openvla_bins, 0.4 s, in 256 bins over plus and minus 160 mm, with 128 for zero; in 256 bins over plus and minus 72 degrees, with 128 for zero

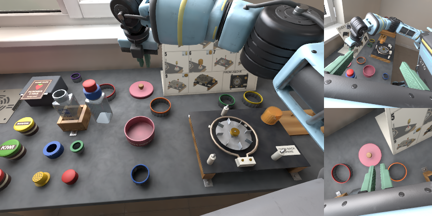R -60 -158 543, 5 37 93, 99 12 -11, 13. L -296 -134 202, 92 4 40, 25 73 -64, 110. Base. Head -14 49. Camera 1283, 0 -66 -75

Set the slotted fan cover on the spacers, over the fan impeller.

128 128 128 128 128 128 30 128 128 128 128 128 128 255 156 185 133 128 128
